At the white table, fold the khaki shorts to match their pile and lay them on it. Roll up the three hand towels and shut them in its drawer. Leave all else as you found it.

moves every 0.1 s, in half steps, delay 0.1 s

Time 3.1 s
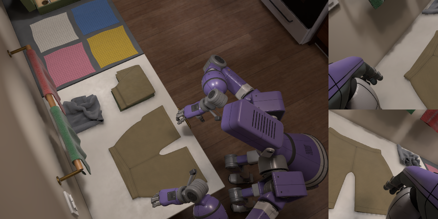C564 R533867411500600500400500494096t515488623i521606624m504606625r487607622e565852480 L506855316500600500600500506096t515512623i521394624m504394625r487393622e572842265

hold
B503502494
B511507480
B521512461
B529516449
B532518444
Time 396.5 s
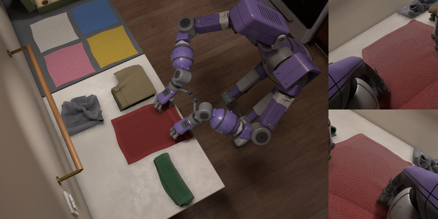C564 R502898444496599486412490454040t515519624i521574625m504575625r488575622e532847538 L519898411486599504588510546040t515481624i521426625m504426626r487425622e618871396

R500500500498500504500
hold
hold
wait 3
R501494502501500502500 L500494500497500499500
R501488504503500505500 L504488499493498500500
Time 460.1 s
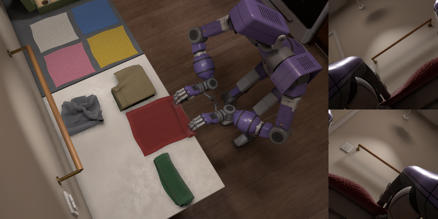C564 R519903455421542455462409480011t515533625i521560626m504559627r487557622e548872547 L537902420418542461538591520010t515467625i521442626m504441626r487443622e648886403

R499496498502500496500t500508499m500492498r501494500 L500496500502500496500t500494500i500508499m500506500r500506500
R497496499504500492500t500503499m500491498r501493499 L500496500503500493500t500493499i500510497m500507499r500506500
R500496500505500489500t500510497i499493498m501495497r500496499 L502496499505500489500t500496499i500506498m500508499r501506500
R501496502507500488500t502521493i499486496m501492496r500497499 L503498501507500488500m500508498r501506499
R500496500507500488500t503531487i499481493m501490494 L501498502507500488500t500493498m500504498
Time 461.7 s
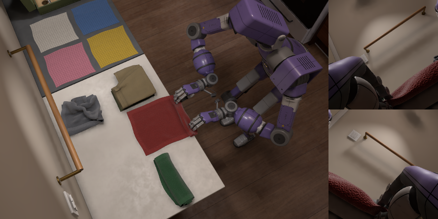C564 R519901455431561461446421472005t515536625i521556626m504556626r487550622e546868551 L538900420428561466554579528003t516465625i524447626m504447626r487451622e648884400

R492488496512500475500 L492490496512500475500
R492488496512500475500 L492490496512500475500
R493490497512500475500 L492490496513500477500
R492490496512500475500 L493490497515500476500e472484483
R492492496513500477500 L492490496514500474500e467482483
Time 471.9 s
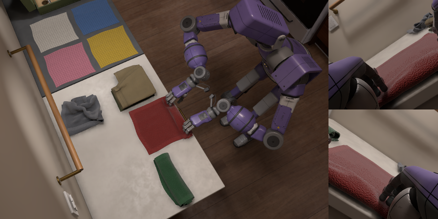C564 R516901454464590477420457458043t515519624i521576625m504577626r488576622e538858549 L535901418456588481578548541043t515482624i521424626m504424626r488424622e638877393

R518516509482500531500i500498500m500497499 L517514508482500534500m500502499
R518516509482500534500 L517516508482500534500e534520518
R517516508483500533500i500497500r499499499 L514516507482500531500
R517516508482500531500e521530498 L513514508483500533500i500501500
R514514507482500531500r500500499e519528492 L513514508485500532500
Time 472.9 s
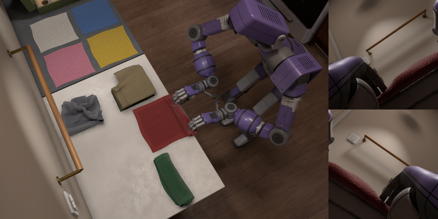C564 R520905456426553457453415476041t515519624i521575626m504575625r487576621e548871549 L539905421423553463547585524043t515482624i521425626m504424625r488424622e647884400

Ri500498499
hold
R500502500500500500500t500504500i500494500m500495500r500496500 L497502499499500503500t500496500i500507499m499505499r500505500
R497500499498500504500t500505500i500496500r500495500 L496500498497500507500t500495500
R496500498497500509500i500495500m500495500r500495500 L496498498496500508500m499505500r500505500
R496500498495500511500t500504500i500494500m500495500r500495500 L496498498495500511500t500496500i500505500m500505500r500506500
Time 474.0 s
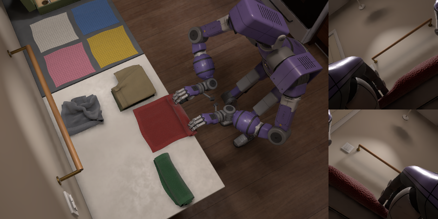C564 R519903455421541454464409481021t515528624i521564626m504565626r487565622e549873547 L537903420418541460536591519022t515473624i521436626m504435625r487435622e646885402

R500496500501502497500t500504500i500492499m500494499r500494500 L500496500t500496500i500507500m500505500r500507499
R500496500t500504500i500492499m500493499r500494500 L500496500t500496500i500507500m500506500r500507499
R500496500501500497500t500505500i500491499m500494499r500493499 L500496500502500499500t500496500i499508499m500506500r500506500
R500496500503500498500t500505500m500494500r500493499 L501496502501500497500t500495500i499509499m500506500r500506500
R500498500503500498500t500506500i499491499m500494500r500493499 L501498502501500497500t500494500i500509499m500507499r500506499
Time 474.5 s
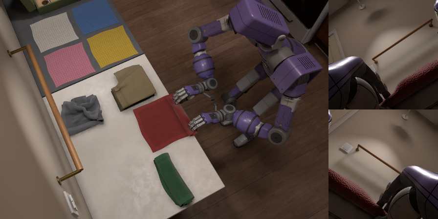C564 R519902455421542455462409481012t515531625i522558627m504559626r487558622e548872548 L537902420418542461537591520013t515469625i521441627m504441626r487442622e646885401

R500498500502500496500t500508499i499496498m500493499r501494500 L500498500502500496500t500493499i500510498m500508498r500507499
R501496502503500491500t500503499m500492498r501493499e491490504 L500496500506500491500t500496499i500504498m500508498r500507499
R499496503507500488500i500497498m500491498r501493499 L501496502507500488500m501508499r501507499
R498496501507500488500t501509498i500493498m501496498r500493499 L503498501507500488500t501486496i499511496m501504497r501506499
R500498500505500489500t502521494i499488496m501494496 L503498501507500488500t502475492i498518494m501506496
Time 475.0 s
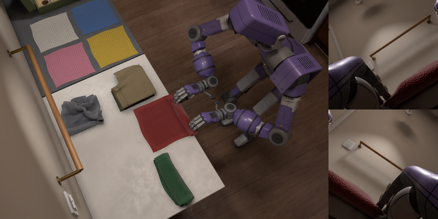C564 R520901455424549457457413477011t514530626i521557626m503554627r487552623e547870549 L538901420421549462543587523010t515470626i522444626m504446627r487449623e647884400

R500500500503500493500t503531489i499483494m501492495 Lt503466486i498522491m501509494
Rt504535486i498480492m501490495r502493496 Li498522491r501507497
Rm501490495 Li499521491
hold
Rm500490495r501495498 Lt504468487i500521491
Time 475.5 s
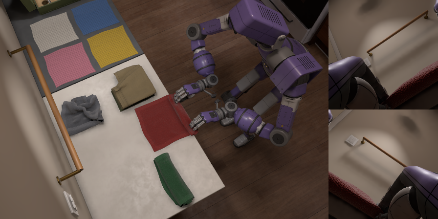C564 R520900455426552457454415475005t514534625i516556626m504554626r488550622e546870550 L538900420423553464547585525006t514467625i520446627m505446626r487451622e647884400

Rt505533486
Ri503480492
R498502501502500496500m501490495 L497502499502500496500t504468486m500510495
R497500499505500489500m501490495 L496500498504500492500
R495496496507500486500m501490495 L495496496507500486500
R493496497509500482500t500535485i491484493 L493494497511500481500
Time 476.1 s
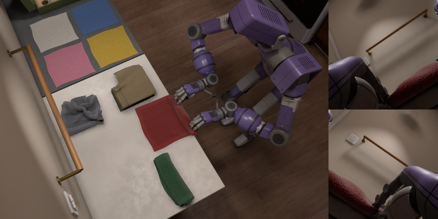C564 R520900455429558459449418473005t519532626i528552626m503552626r487550623e546868551 L538900420426558465551581527005t514467625i520446627m504446625r487451622e647883399

R493494497512500478500 L493494497512500478500e487486485
R492492496512500475500 L492492496513500477500i499522491
R491492497514500474500i498481492 L492492496515500476500
R491494497514500474500e482474498 L492492496512500475500t504467486
R491492497514500474500e479470495 L491492497514500474500
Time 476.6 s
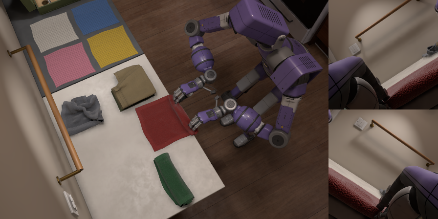C564 R518898455444576467433435465003t516534626i516554626m503551625r488547621e542863551 L537898420441576473567565535005t514468625i520448626m504447625r487453622e642880395

R491492497514500474500i503481492 L491492497514500474500r501504498
R491492497514500474500 L491492497514500474500i499520491
R491494497512500475500 L492494496513500477500
R492494496512500475500r500497498 L491496497513500477500
R492496496514500474500 L491496497514500474500e464480490
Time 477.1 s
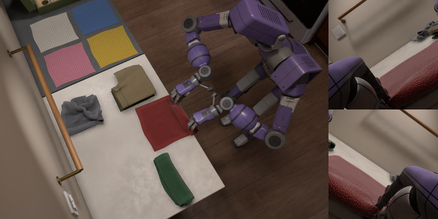C564 R517897454462589476421455459003t519534626i523553626m503551625r488547621e538856550 L535897419458589482579545541005t515468625i521449626m504448625r487454621e635876393

R492496496514500474500 L491496497514500474500e462478490
R489496495514500474500t500534485 L489494495514500474500
R491496497512500475500 L491496497514500474500
R489496495513500477500 L491496497512500475500
R489498495514500474500e487474480 L489496495513500477500
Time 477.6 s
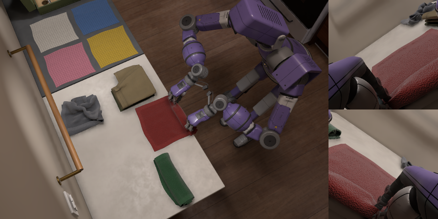C564 R515896454486598489413482454002t519534626i523552626m503551625r487547621e534851546 L533896418483598494587518546005t515469626i522449626m504448624r487454621e625871392

R489498495514500474500e487474480 L489498495515500476500
R489498498514500474500e488478479 L488498496514500474500
R489498498514500474500 L488500496514500474500
R488498496512500475500 L488498496512500475500
R488500493513500477500 L489500495512500475500
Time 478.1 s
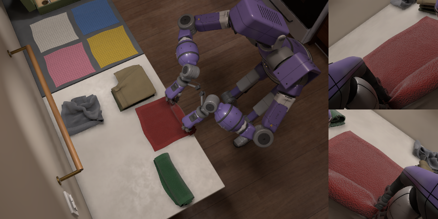C564 R513896453507600500412506454002t519534626i523552626m504550625r487546620e531845540 L531896418504600506588494546005t515469626i522449626m504448624r488455621e615867393

R489502495515500476500 L489500495514500474500
R487500494514500474500 L487500494514500474500
R487502494514500471500 L487502494514500474500
R488502496515500473500 L487502494515500473500
R487502494515500473500 L487502494514500471500
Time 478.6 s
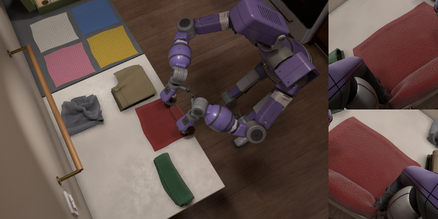C564 R511896452532594513417534456002t519534626i523552626m504550624r488546620e530843530 L529896417528594518584467544005t515469626i522449626m504448624r488455620e605861397

R485504496515500473500 L487502494514500471500
R485504496514500474500 L485504496514500474500
R485504496512500475500 L485502496513500477500
R485504496512500478500 L484502494512500478500
R484504494510500483500 L484504494509500482500
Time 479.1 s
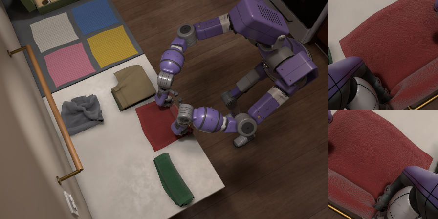C564 R508896451554581524428558462001t519534626i523551626m504549624r488545620e531841516 L526896416550581530572442537005t515469626i522449626m504448624r488455620e592853404

R481504493508500487500 L483504492507500486500
R480504492507500488500 L480504492505500489500
R479504490504500492500 L477502491504500492500
R480502492504500495500 L480504492501498494500
R484502494 L486502493501498497500
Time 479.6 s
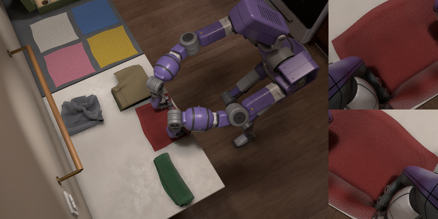C564 R503896449563572529436569466001t518534626i523551626m504549624r488545620e535837502 L521896414559572535564431534005t515469626i522449626m504448624r488455620e582843413

R489502495502500499500 L489502495
R493502497 L493500497
L496500498499500498500
R498500501
hold
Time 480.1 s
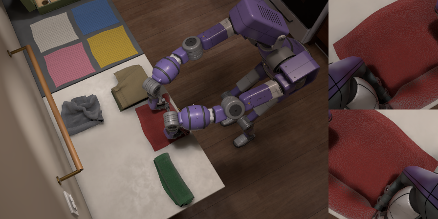C564 R501897448563572529436570467001t518534626i523551626m504549624r488545620e537836497 L519897413560572535563430534005t515469626i522449626m504448624r488455620e579838417

hold
R500498500495500511500t500533486i496485493m501494497r500501501 L502498499495500511500t503466486i498518492m500507497r501501500
R501494502491500518500t499521492i497495497m501502500r499509502 L503494501491500518500t502478492i499507497m500499499r499492502
R503494505487500523500t497499497i499512500m500517501r498521503e470508581 L506494501488500522500t501499498i500489500m500486501r498480502
R500494500485500527500t497484499i499521500m500522501r499528502 L500494500487500528500t500513499i501479500m500478500r498472501
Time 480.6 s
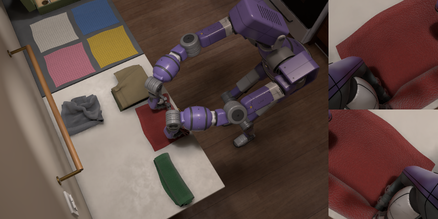C564 R501896449554581525429559463004t517537625i522556626m504555625r487554622e532838510 L519896413551580530571440537008t515467625i521445627m504443625r487447622e587848408

R497496499483500528500t497480500i499520499m500518500r500518500 L499498498484500530500t500516500i500478499m500481500r500476500e548536456
R498496497484500530500t498482500i499515499m500513500r502510499 L496496498482500531500t500515500i500483499m500488500r502487499
R496496498482500531500t500494500i500506500m500506500r501505499 L496496498485500532500t500505500i500493499m500496500
R495494496482500531500i500501500 L496494498485500532500i500499500
R495496496484500530500 L495496496484500530500
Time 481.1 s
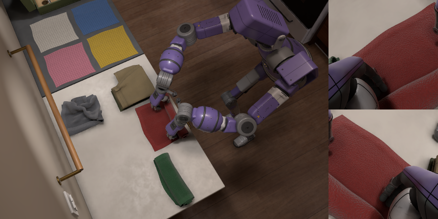C564 R499895448531594513416533456044t515517624i521577625m504575625r488575622e529840525 L518895412528594519583467544044t515483624i521423625m504424625r488424622e598856399

R494496494486500526500t500501500i500499500 L493496497486500526500i500501500
R491498497486500522500 L491498497488500522500i500501500
R489498495487500521500 L489498495488500522500
R489498495488500522500 L489498495488500522500
R491498494488500522500 L489498495488500522500
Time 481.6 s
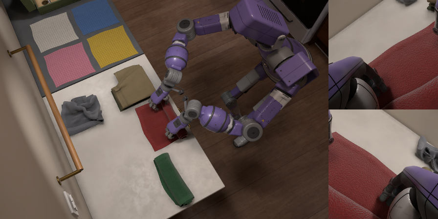C564 R496895446508600500412508454043t515518624i521576625m504575625r487576621e530842532 L515895411505600506588493546043t515482625i521425625m504424625r488424622e605861396

R491498494490500521500e502504518 L489498495490500521500
R489498495490500521500e502504513 L491498494490500521500
R491496497489500519500t500501500e503508512 L492498496491500518500
L496498498493500512500
hold
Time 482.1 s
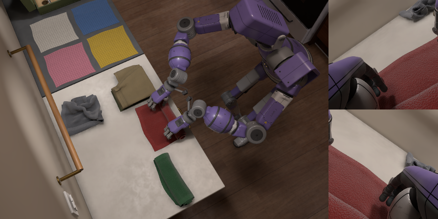C564 R493894444490599491412486454043t515518624i521576625m504575625r487576621e531844536 L511894409487599497588513546043t515482625i521425625m504424625r488424622e609864395

Lt500499500
R499502498
hold
hold
hold
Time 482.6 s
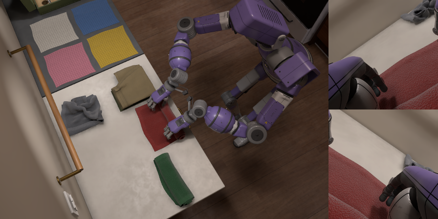C564 R493894444490599491412486454042t515518624i521576625m504575625r487576621e531844535 L511894409486599497588514546042t515482625i521425625m504424625r488424622e609864395

R501494502499500503500 L500494500
R503488501 L501488502499500503500
R501484502499500503500 L501486502498500504500
R501484502498500504500 L503486501
R501486502 L503484501499500503500
R504486502 L503486501499500503500
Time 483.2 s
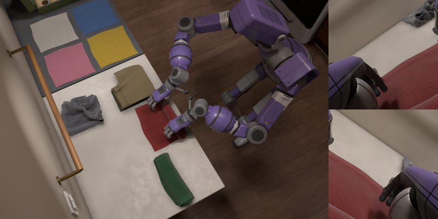C564 R493890444487599489413483454042t515518624i521576625m504575625r487576621e530843537 L512890409484599496587516546042t515482625i521425625m504424625r488424622e610863394

R503490501498500501500 L501492502498500501500
R500496500
hold
hold
B502500500
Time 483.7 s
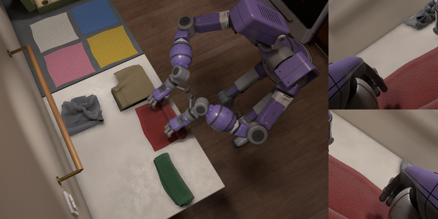C564 R494889445486598489413483454042t515518624i521576625m504575625r487576621e530843537 L512889409483598495587517546042t515482625i521425625m504424625r488424622e610863394

B510500500
B525499500
L496504498 B540498500
B548498500
B547498501
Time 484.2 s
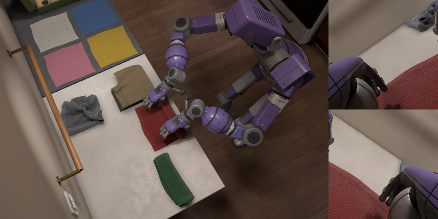C564 R483889440486598488413482454042t515518624i521576625m504575625r487576621e517843531 L501889404483598495587518546042t515482625i521425625m504424625r488424622e596863388

B536499501
B519500500
hold
hold
hold
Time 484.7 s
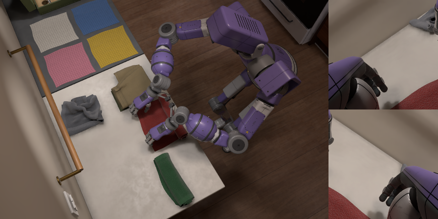C564 R471889433486598489413483454042t515518624i521576625m504575625r487576621e508843526 L489889398483598495587517546042t515482625i521425625m504424625r488424622e587863383

hold
hold
hold
hold
R497504499502502496500t500501500r500499500 L496504498502502496500t500499500i500501500r500501500
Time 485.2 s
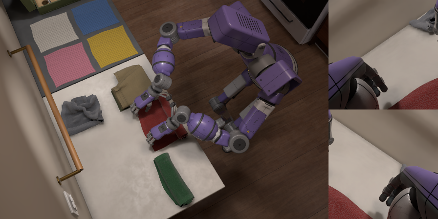C564 R471889434486598489413483454042t515518624i521576625m504575625r487576621e508843526 L490889399483598495587517546042t515482625i521425625m504424625r488424622e588863383

R492508498504502492500t500506500i500497500m500499500 L489508495504502492500m500501500
R487512494507502488500t500501500i500499500 L484512491507502488500
R485516496507504486500 L483516490507504486500
R488520496507504488500 L484520491506504487500m500501500
R489524498505504489500 L486524493505504489500
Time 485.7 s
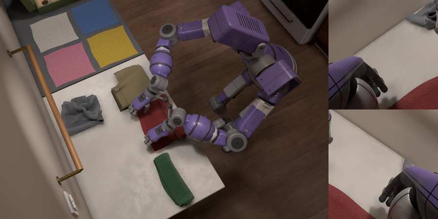C564 R469892433495600494411493456039t515520624i521574625m504575625r487575621e508843521 L487892397493600500589507544040t515481625i521426625m504425625r488425622e583861385

R493528500504504492500 L489524495504504492500
R494526499504504495500 L491526497
R497524499 L493524497501502497500
R499520498501500497500 L497522499501502497500
R498516501 L498516501
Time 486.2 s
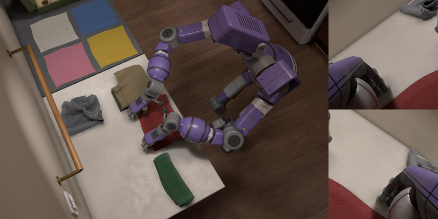C564 R468899433501600497409499458040t515520624i521574625m504575625r487575621e508845518 L485899396498600503591500542040t515481625i521426625m504426625r488425622e581861387

R500512500 L498512501
hold
L500502500
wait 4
Rt500499500
R500502500
Rt501499500
hold
hold
Rt500504500i500495500m500495500r500495500 Lt500495500i500505500m500505500r500505500
R497502499 L496500498
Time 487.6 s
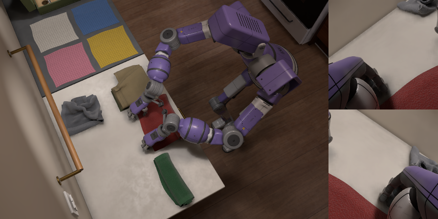C564 R468901433502600497409500458040t515520624i521574625m504574625r487575621e509846518 L484901396499600503591500542040t515481625i521426625m504426625r488425622e581861388

R493502497t500504500i500495500m500495500r500495500 L493500497t500495500i500505500m500505500r500505500
R492502496t500504500i500495500m500495500r500495500 L493502497t500495500i500505500m500505500r500505500
R493502497t500504500i500495500m500495500r500495500 L493502497t500495500i500505500m500505500r500505500
R495500496t500504500i500495500m500495500r500495500 L495502496t500495500i500505500m500505500r500505500
R495502496t500505500i500495500m500495500r500495500 L495502496t500494500i500505500m500505500r500505500
